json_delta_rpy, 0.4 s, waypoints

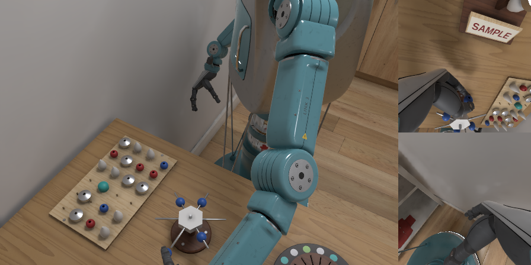R 195 -227 562, -16 77 -61, 78 -28 -56, 96, tips 15 -12 123, 21 106 124, 4 106 125. L 366 522 838, 28 -94 -19, 19 -14 97, 7, tips 15 -31 124, 16 -61 125, 6 -44 63. Base. Camera 333 858 1598, -7 -67 -74, -99 10 0

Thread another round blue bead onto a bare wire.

{"left": {"position": {"x": -1.0, "y": -0.9, "z": -2.0}, "rotation": {"roll": 0.5, "pitch": -0.6, "yaw": 0.0}, "grip": 0.00, "thumb": {"thumb_x": 0.9, "thumb_y": -10.3, "thumb_z": -3.0}, "index": {"index_x": 1.2, "index_y": 10.7, "index_z": -2.8}, "middle": {"middle_x": -0.1, "middle_y": 0.0, "middle_z": -0.1}}, "base": {"forward": -0.1, "left": 0.0, "turn_left": 0.0}}
